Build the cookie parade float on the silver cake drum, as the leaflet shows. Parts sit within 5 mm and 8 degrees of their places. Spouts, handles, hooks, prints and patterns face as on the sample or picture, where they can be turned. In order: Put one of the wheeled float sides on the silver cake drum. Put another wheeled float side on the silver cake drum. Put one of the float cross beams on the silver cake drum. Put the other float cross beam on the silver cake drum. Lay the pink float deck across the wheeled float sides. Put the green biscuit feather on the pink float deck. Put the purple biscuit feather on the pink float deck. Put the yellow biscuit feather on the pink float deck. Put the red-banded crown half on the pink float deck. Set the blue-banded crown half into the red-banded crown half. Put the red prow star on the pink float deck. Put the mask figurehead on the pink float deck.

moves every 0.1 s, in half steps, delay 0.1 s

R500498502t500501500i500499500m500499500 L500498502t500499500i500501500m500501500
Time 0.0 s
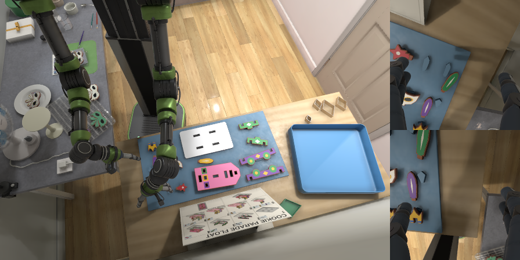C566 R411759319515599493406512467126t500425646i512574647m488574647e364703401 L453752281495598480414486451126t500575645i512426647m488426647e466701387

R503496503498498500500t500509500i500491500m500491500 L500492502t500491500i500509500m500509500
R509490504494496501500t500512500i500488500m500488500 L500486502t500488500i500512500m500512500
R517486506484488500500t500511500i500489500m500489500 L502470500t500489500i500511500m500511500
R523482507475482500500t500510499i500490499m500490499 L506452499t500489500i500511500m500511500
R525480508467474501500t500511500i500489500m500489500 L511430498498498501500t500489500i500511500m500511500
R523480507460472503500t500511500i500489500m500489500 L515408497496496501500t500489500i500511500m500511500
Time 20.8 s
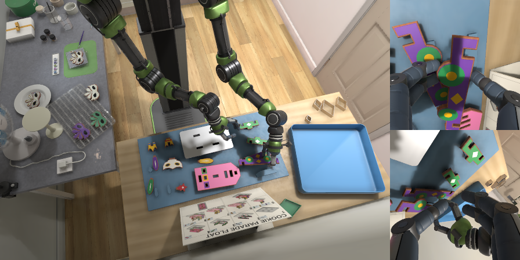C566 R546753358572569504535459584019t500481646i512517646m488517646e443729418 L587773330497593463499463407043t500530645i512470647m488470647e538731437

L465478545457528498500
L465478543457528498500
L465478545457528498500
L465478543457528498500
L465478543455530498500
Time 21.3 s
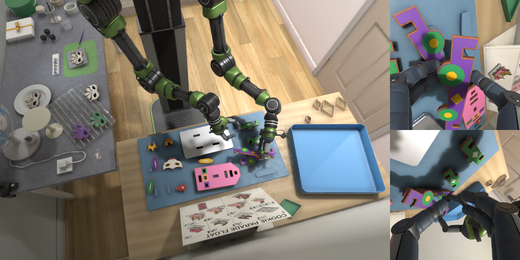C566 R546753358572569504535459584019t500481646i512517646m488517646e443729418 L581769338489579440482439423043t500530645i512470647m488470647e532736449

L465480545455530498500
L465480545455530498500
L465480545455530498500
L465480545453530497500
L465480545455530500500
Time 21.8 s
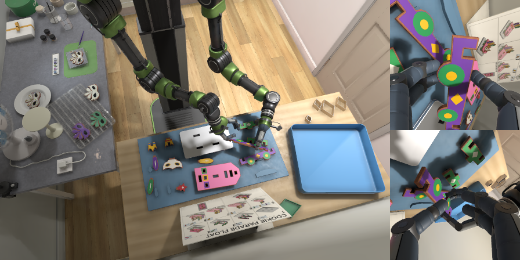C566 R546753358572569504535459584019t500481646i512517646m488517646e443729418 L574765346476559423468420449043t500530645i512470647m488470647e529738456

L465480543457528498500
L468480542463524500500
L469482536471520500500
L472484533482514500500
L478488524490508500500
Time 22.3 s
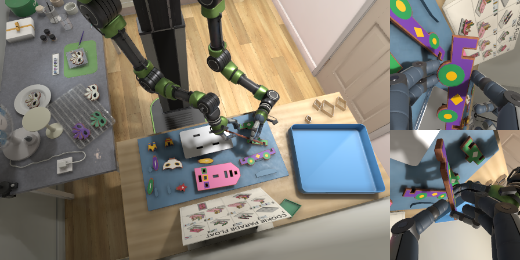C566 R546753358572569504535459584019t500481646i512517646m488517646e443729418 L568761354464540416462411474043t500530645i512470647m488470647e528738458

L484492515
hold
hold
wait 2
R504504501498498500500
R510510500496498499500
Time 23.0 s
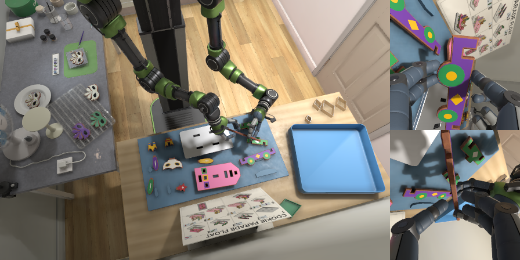C566 R546753358572569504535459584019t500481646i512517646m488517646e443729418 L566760355463539416461411476043t500530645i512470647m488470647e527738459

R520520503496496501500
R528528502
R532532503496498499500
R532532503
R524524501498500500500
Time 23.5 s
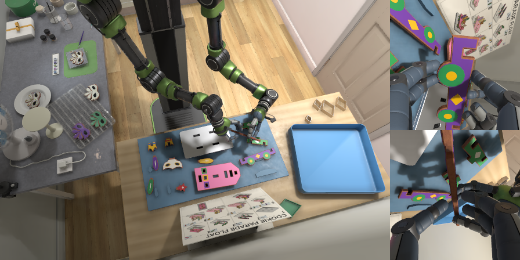C566 R551758358572569504534461586019t500481646i512517646m488517646e445728418 L566760355463539416461411476043t500530645i512470647m488470647e527738459

R518516502
hold
hold
hold
hold
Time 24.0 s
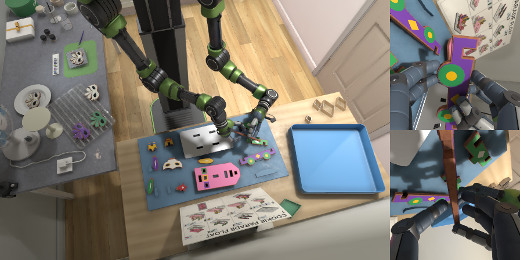C566 R554760358572569503534461586019t500481646i512517646m488517646e447727417 L566760355463539416461411476043t500530645i512470647m488470647e527738459

Rt500505500i500496500m500496500
hold
Rt500506500i500495500m500495500
Rt500506500i500495500m500495500
Rt500506500i500495500m500495500
Rt500501500i500498500m500495500
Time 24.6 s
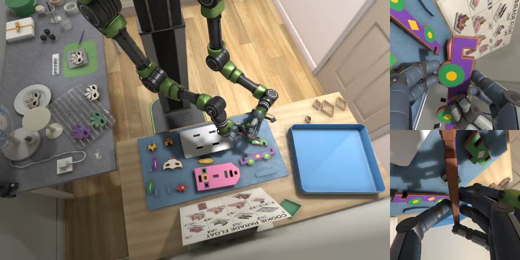C566 R554760358572569503534461586008t500488646i512513647m488512647e447727417 L566760355463539416461411476043t500530645i512470647m488470647e527738459

Rt500503498i500498499m500498499
Rt500506497i500496498m500497498
hold
Rt500507498m500496499
Ri500496499m500496499
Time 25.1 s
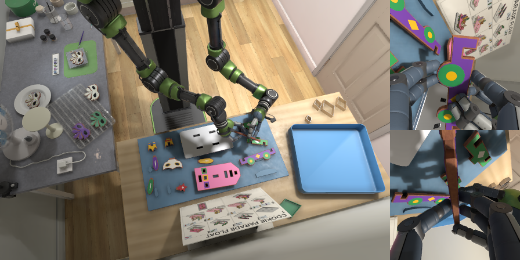C566 R554761358572569503534461586006t500489646i512512647m488512647e447727417 L566760355463539416461411476043t500530645i512470647m488470647e527738459

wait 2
Lt500495499i500505499m500505499
L499496504t500498500i500502500m500502500
Lt500501500i500499500m500499500
L501496506t500502500i500498500m500498500
L500496508t500503500i500497500m500497500
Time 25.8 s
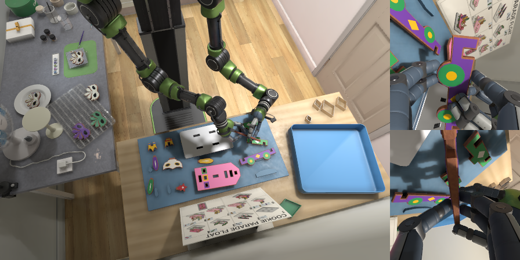C566 R554760358572569503534461586006t500489646i512512647m488512647e447727417 L567760355463539416461411476045t500531645i512469647m488468647e527738459

L503492513t500504500i500496500m500496500
L509488525t500505500i500495500m500496500
L512482536
R498498501 L512482538
L509484531
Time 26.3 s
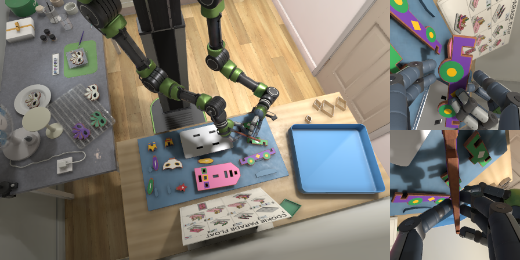C566 R554761358572569503534461586006t500489646i512512647m488512647e447727417 L568758359463539416461411476056t500537645i512464647m488464647e526738460

L506490520
hold
hold
hold
hold
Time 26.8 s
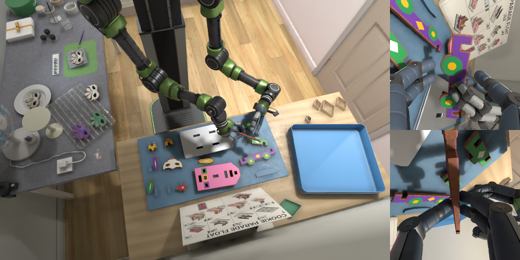C566 R554761358572569503534461586006t500489646i512512647m488512647e447727417 L570757362463539416461411476056t500537645i512464647m488464647e526738461

R494498501t500505498i500494498m500495498 L499496506t500502500i500499500m500498500
R487500501 L501496506
R478502499498496501500 L510496502504498501500m500499500
R468504497495492503500 L517498496508494500500i500499500
R463504493493486504500 L522502487518486502500
R459504493492482506500 L523506479528478502500
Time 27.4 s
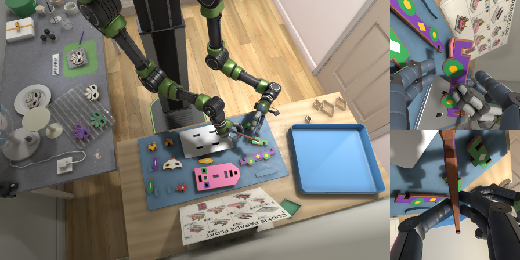C566 R551761358571570504532463587006t500489646i512512647m488512647e444728418 L572757362464541416462411473059t500539645i512463647m488462647e526738460

R455504492490478508500 L522506474536472502500
R453506491488476509500 L521506472542468504500
R451506491487476511500 L521506472542466504500
R451506491487474511500 L519506470542466504500
R450508493487474511500 L519506470542466504500
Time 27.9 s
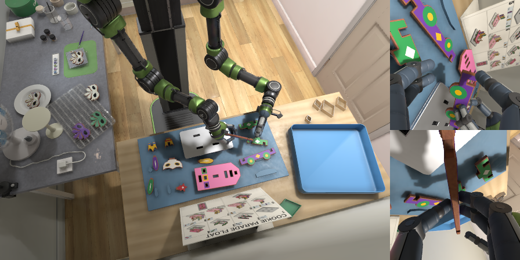C566 R543763356566575509521471593006t500489646i512512647m488512647e440730418 L576759357477561424471421446059t500539645i512463647m488462647e524739461

R451508491487474511500 L519508470542468504500
R453508491485474511500 L519508470542468504500
R453506491485474511500 L519508472540470503500
R450508493485474511500 L519508472540470503500
R450508493487474511500 L517506471538470503500
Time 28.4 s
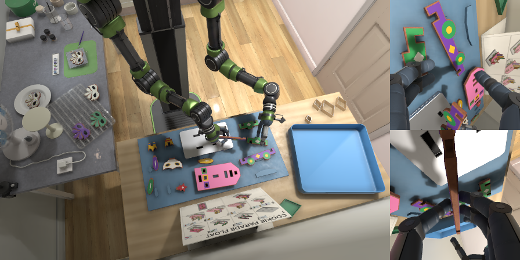C566 R533765354558581513506481598006t500489646i512512647m488512647e436732419 L581762351490580441487440421059t500539645i512463647m488462647e526738457

R450508493487474511500 L517506471538470503500
R450510493487474511500 L517508471539470501500
R452510493487474511500 L519508470541468501500
R453510491487474511500 L519508470541468501500
R453510491487474511500 L519508470540468503500
